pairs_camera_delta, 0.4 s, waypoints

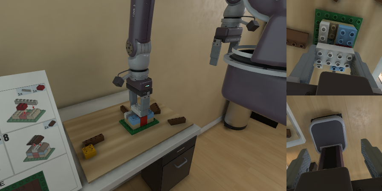R 318 -141 618, -1 89 45, 86 -22 45, 94. L -16 48 577, -1 89 45, 58 37 -73, 63. Base. Camera 379, 1 -89 -45

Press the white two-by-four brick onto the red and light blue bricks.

R: position x=+1 y=+0 z=-1 rotation rx=+0.1 ry=+0.0 rz=+0.1 | L: position x=+1 y=+12 z=+5 rotation rx=+0.1 ry=+0.0 rz=+0.1 grip=-18 | base forward=+0 left=+0 turn_left=+0.0
